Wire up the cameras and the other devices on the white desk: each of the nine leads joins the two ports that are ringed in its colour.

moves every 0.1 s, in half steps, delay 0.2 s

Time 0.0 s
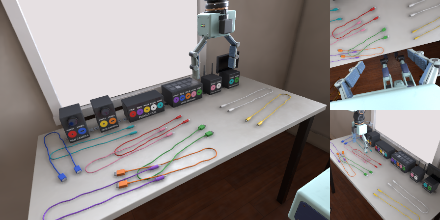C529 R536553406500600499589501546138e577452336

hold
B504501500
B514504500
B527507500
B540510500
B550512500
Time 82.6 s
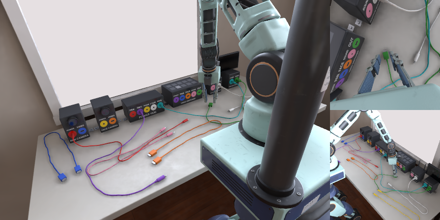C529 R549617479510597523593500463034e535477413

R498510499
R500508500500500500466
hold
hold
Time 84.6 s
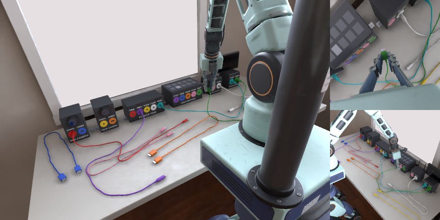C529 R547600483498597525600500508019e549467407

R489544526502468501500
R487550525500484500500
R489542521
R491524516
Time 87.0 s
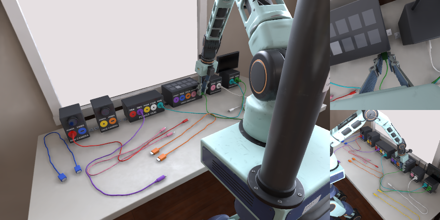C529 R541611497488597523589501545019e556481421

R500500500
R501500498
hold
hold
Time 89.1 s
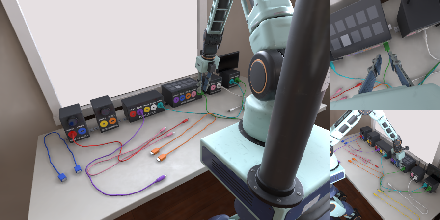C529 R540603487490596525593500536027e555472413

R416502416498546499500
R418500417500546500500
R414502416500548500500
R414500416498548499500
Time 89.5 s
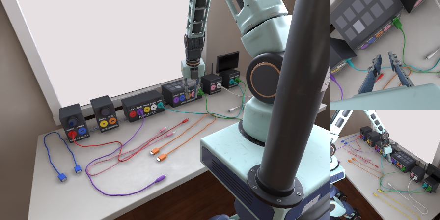C529 R522603469499597526600501503027e534465400

R412502415498548499500
R414506416500546500500
R416512416500544500500
R425518427500540500500
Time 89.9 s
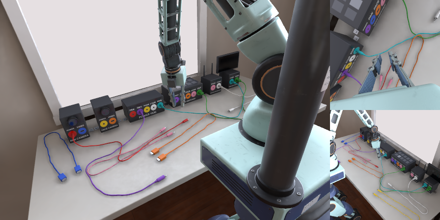C529 R504603451508597525594500467027e512466382

R435524438500536500500
R450528450500528500500
R467526464500518500500
R484522482499508502500
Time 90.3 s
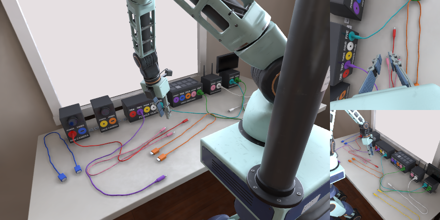C529 R488607436515596522581500441027e496473366

R494518493497504501500
R498510499
R500504500
hold
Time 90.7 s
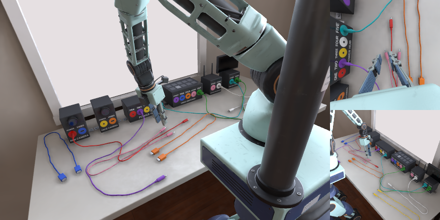C529 R485612432517597520577500436027e491478363

hold
hold
R497512497500500500494
R496524494
R496534494498500499500
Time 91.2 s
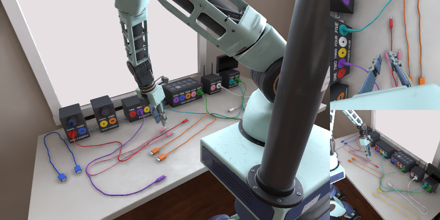C529 R485612432517597520577500436027e491478363

R496538494
R497532497
R498522499
R500510500
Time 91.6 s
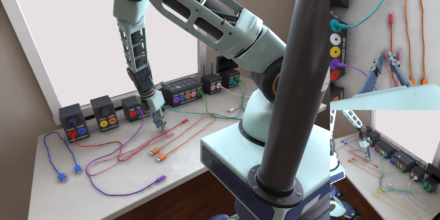C529 R484619431517597519577499436021e488482365

R500506500
R500506500500500500479
R500506500
hold
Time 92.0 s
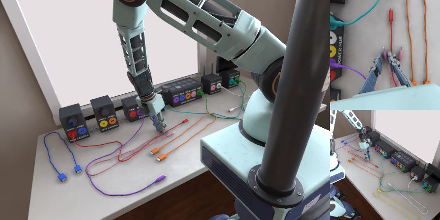C529 R484621431517597519577499436021e487484366

hold
hold
hold
hold
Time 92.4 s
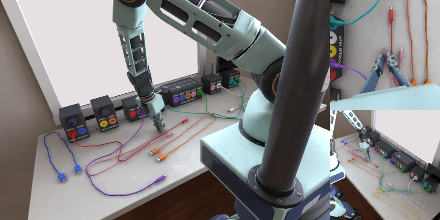C529 R484621431517597519577499436011e487484366

hold
R503488499
R505468498
R515438500500496500500
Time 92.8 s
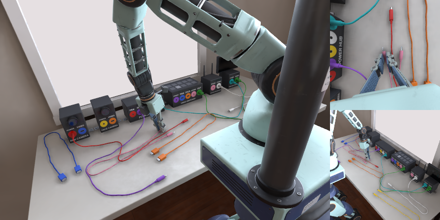C529 R484621431517597519577499436010e487484366

R534418502500492500500
R570432504500482500500
R602456506500472500500
R616482508500470500500
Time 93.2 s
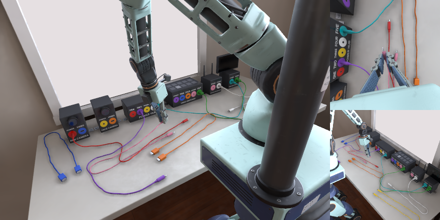C529 R489607431515597520580500440010e494475363

R620494510499468497500
R610500523499470497500
R603498540501472498500
R601498550501472498500
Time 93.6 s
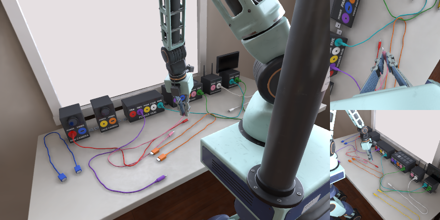C529 R514603433510597523592500460010e512462369

R595496552500472500500e584488562
R595496553500472500500e585492556
R590496554500474500500e586498548
R591496556501472498500e588502544
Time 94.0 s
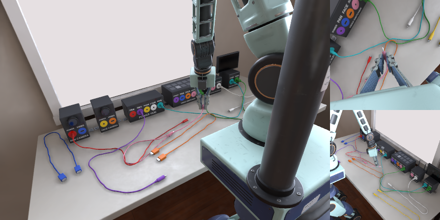C529 R536603443505597525598500481010e530458384

R589494562501468498500e589506542
R558494579500460500500e574514545
R513496597500454500500
R461496596501454498500
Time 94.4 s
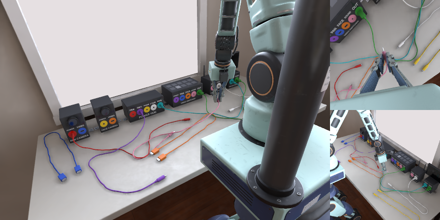C529 R555602456499597525600500504010e549458393

R424496587503458499500
R418510574502468501500
R433530560502476501500
R454544546502486501500
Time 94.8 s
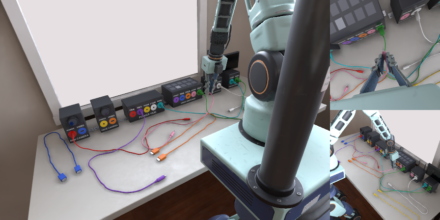C529 R544601477491597523593500537010e554464404

R477550529
R490536519
R493514517
R496502509502500501500
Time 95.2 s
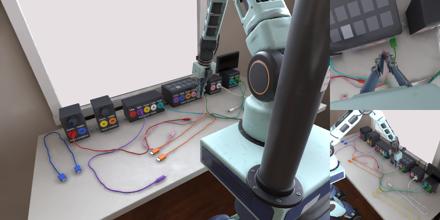C529 R536611486489597522589500545010e550474414

R498502504
hold
hold
hold
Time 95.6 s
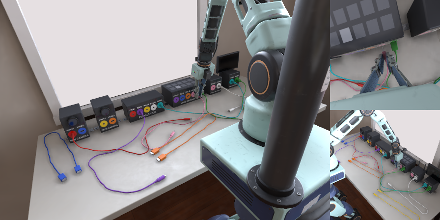C529 R535612488489597523589500545010e550476416

R499500502
R498500506
R495500507
R494500508
R493500510
R494498513
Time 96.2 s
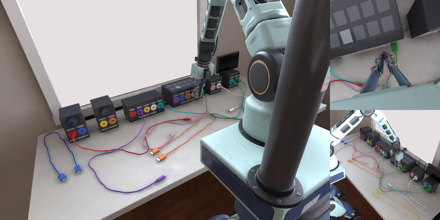C529 R535612489489597523589500545010e549476417

R494498515501500503500
R489496521504500502500
R486496527506500502500
R486494529
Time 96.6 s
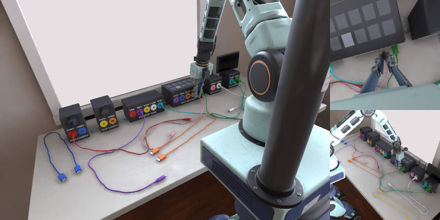C529 R534612491488597522589501545010e549478418

R486494529
hold
R494498515506500501500
R498498506503500499500
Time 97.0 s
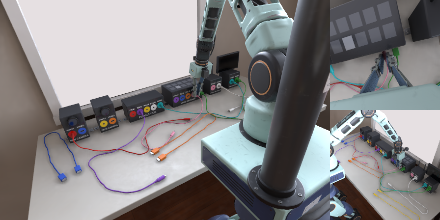C529 R533612493488597522589501545010e548479419

R499500502
R501500498
hold
R501500498
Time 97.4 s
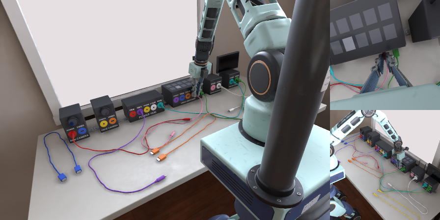C529 R533612493489597522589500545010e547479419

hold
hold
R501500498500500500510
R501500498500500500508
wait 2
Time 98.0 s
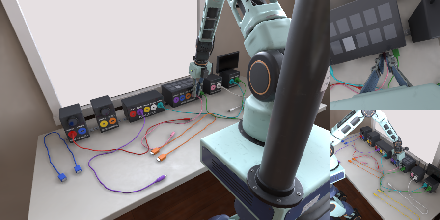C529 R533612493489597523589500545011e548478418

R503494497
R507482488
R509466473500508500507
R507454457500522500500
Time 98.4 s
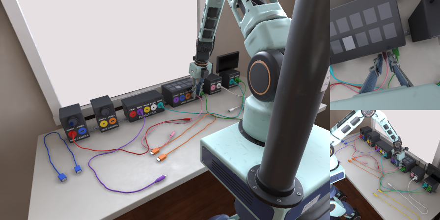C529 R533611492489597523589500545019e548478418

R499462452500540500500
R487482453500558500500
R479498456500568500500
R479500458500570500500
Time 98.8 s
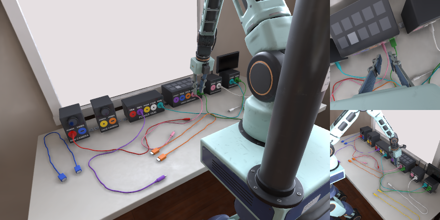C529 R534603484492597525596500529026e544469409

R481500459498568499500
R479502458498570499500
R477500457500572500500
R478500456500570500500
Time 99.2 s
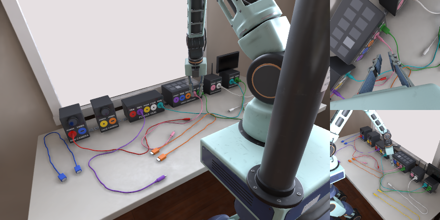C529 R530603474505597525598501478026e525469399

R479502456500570500500
R479502458501570498500
R478504456499570497500
R478510456498570499500
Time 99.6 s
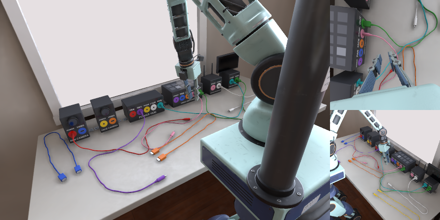C529 R525603465517597519572501431026e507474389

R481516459500566500500
R482520462500562500500
R485522470500550500500
R489524476500540500500e476532496
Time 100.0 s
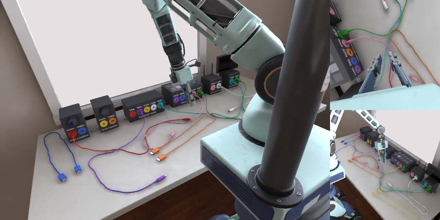C529 R520605455525597507527500404026e495482383

R492524483500526500500e482526501
R497520492500512500500e491516505
R501514498e498508506
R500508500e498504504
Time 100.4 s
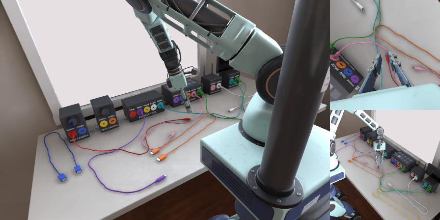C529 R518610450526596499496500400026e489489382

Re499502502
hold
hold
R500500500
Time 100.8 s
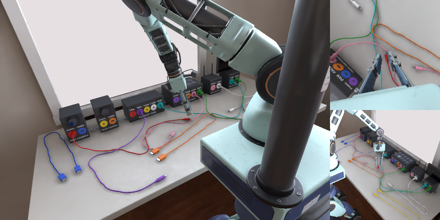C529 R517612449526596499495500400026e489490382

hold
R495506502499500502495
R486512503499502502500
R481526503498504499500
R481540503
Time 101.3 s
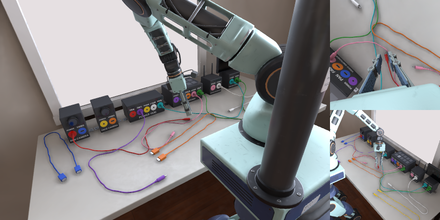C529 R517613450525597498495500400021e489490383

R490540502
R497530501
R498516499501500503500
R500508500
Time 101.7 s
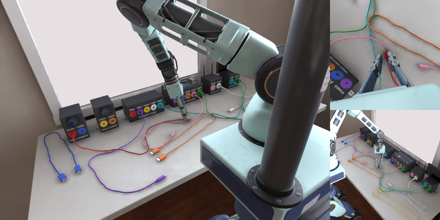C529 R514620450526596497493499400021e486496385

hold
hold
R500504500498500499490
R500504500498500499490
R499504497500500500482
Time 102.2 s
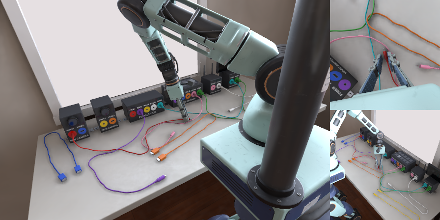C529 R514621450525597498493499400020e486497386

R502504496500500500500
hold
R501504498
hold
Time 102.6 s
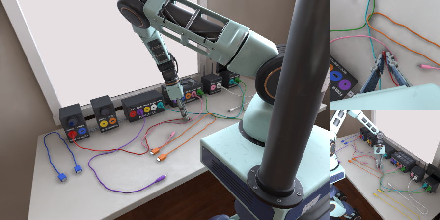C529 R514621451525597498493500400011e486497386

hold
R501488498
R499468497
R495434496500492500500
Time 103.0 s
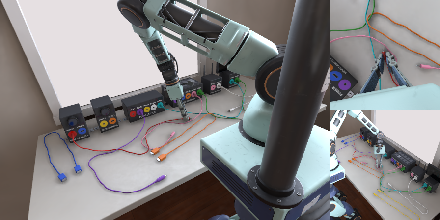C529 R514621451525597498493499400010e486497386

R486412492500480500500
R470418483500460500500
R455438474499442497500
R447464471499432497500e513458438
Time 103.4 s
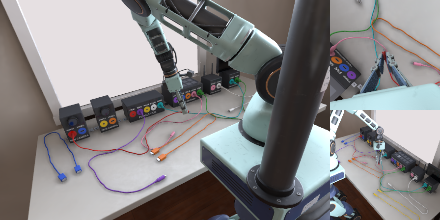C529 R512609450525597500500500400010e489488380

R445484472500430500500
R448488474500434500500
R449482478500436500500
R441488486500434500500
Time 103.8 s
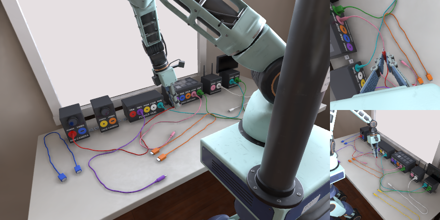C529 R501600444523597512548500412010e493477367

R433498495500432500500
R428506502499432502500
R427508503499430502500
R425508503499430502500
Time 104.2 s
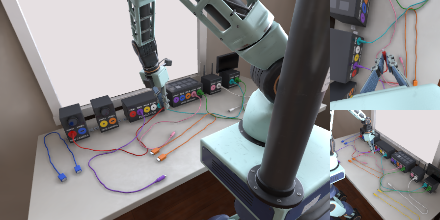C529 R488597440514597522585499447010e498471363

R426506501499430502500
R426506501499430502500
R428510502499432502500
R434524507499440502500
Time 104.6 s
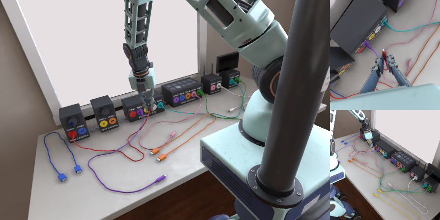C529 R472599441501597525600500498010e501470368

R447540512499454502500
R466548518499474502500
R481548520
R490532518
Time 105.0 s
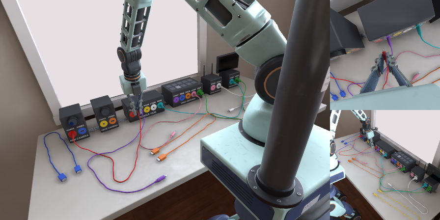C529 R457604443490597523591500541010e501473378

R494514515
R496502509
hold
R501500503
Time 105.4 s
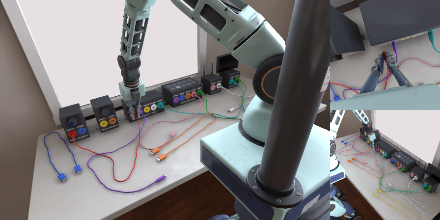C529 R454611447488597522589501545010e499479384

hold
R500500500
hold
R500500500
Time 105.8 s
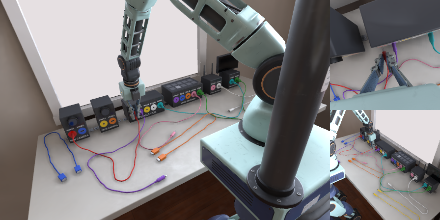C529 R454611447488597522590501545010e499479385

R500500504501500498500
R499500506
R498500506
R497502507
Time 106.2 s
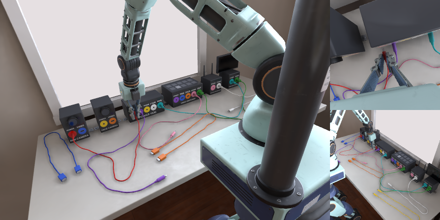C529 R454611448489597522590500544010e498479384

R494500508
R493500510502500501500
R492498514
R492496518504500502500
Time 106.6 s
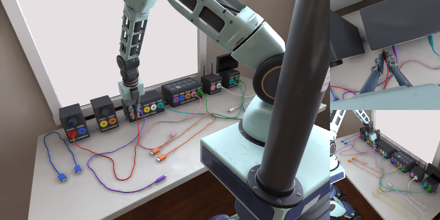C529 R453611449489597522590500545010e498480385

R490496524
R489494526
R489494526505500504500
hold
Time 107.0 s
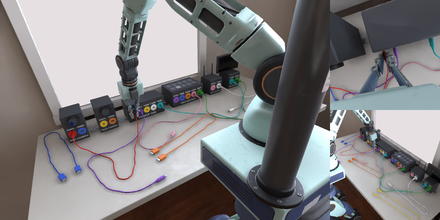C529 R452612450489597522589499545010e497481386

R495496511504502502500
R498498504502502501500
R503498499
R503500497
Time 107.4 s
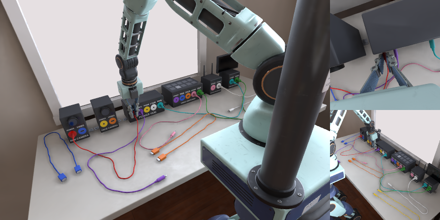C529 R452612451489597522589500545010e497482386

R503500497500500500500
hold
hold
R503498497500500500510
R503498497500500500508
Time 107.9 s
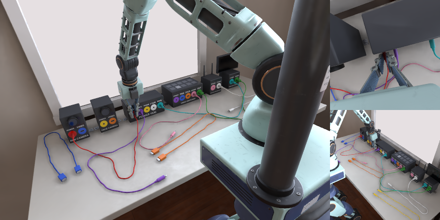C529 R452612451488597523589500545010e497481386

hold
hold
R502494494
R506482487
